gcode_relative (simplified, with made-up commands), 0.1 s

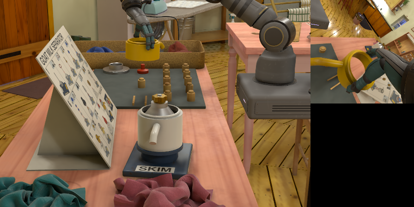R 506 119 1021, 1 -2 -100, -43 90 -2, 81, tips 13 -14 101, 18 100 96, 3 100 98. Base. Camera 448 1719 1343, 1 -95 -31, -100 -1 0

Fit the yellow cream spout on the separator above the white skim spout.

G91 G1 X-7.4 Y10.5 Z5.0 A0.0 B-0.1 C4.1 S80.6
M100 (middle) 0.2 -1.2 0.6
